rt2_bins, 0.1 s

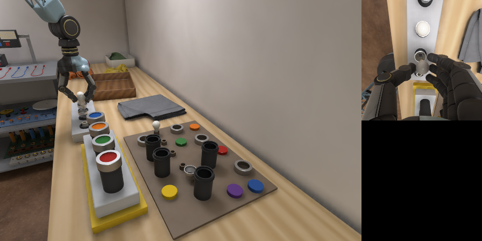R 661 -29 953, 0 0 -100, 56 -83 0, 30, tips 0 -26 175, 30 22 177, 0 28 179, -30 23 177. Camera -123 -554 1279, 88 9 -46, 11 -99 2

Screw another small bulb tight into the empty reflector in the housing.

0 128 129 127 128 128 128 229 128 126 129 128 128 128 128 129 129 128 128 129
